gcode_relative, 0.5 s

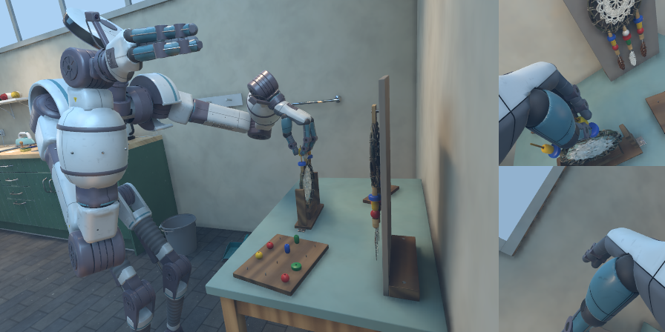R 739 -226 596, 73 68 3, 68 -72 -9, 119, tips 21 -14 152, 30 130 154, 6 130 155. L 698 252 270, 0 0 -100, -99 -17 0, 4, tips 22 -45 153, 33 -70 155, 9 -70 155. Base. Camera 1161 -660 501, -58 77 -25, 81 57 -13

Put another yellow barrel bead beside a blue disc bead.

T2 G91 G1 X-0.1 Y-0.1 Z-20.0 A0.0 B0.0 C0.0 S1.8
T2 M100 (thumb) 0.1 7.7 2.6
T2 M100 (index) 0.8 -3.8 1.2
T2 M100 (middle) 0.3 -5.6 2.6
